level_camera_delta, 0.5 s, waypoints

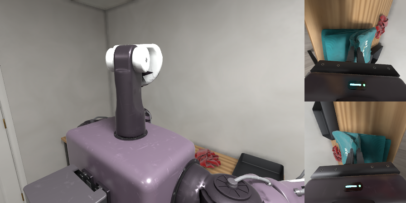R 325 661 591, 46 67 58, -41 75 -52, 8. L 167 662 716, 46 67 59, 41 -74 53, 7. Base. Camera 779, 0 24 97, 100 0 0

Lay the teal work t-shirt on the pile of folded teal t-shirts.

R489527486500500500499 L488527486500500500498 B500500500
